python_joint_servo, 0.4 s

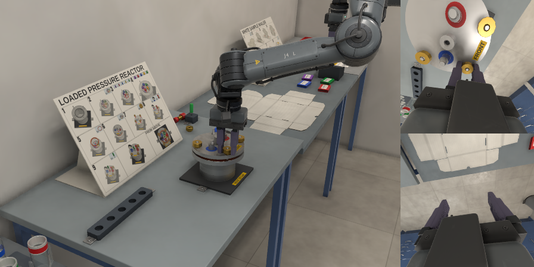R joints -40 12 -7 138 32 -98 -18, 200 -269 1099, 0 0 -100, 0 -100 0, 94. L joints -9 29 12 80 -69 -58 -24, 319 448 943, -1 1 -100, -99 -16 0, 26. Torso joints 727. Base. Camera -114 1453 1510, 41 -80 -43, -89 -46 1
right.servo_j([-0.700, 0.203, -0.127, 2.409, 0.550, -1.708, -0.317])
right.gripper.move(0.094)
left.servo_j([-0.151, 0.501, 0.207, 1.404, -1.202, -1.017, -0.425])
left.gripper.move(0.026)
torso.move(0.727)
base.move(0.000, 0.000, 0.000)

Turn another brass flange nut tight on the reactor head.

right.servo_j([-0.700, 0.204, -0.126, 2.411, 0.550, -1.710, -0.317])
left.servo_j([-0.130, 0.691, -0.048, 1.419, -1.155, -0.817, -1.128])
left.gripper.move(0.000)
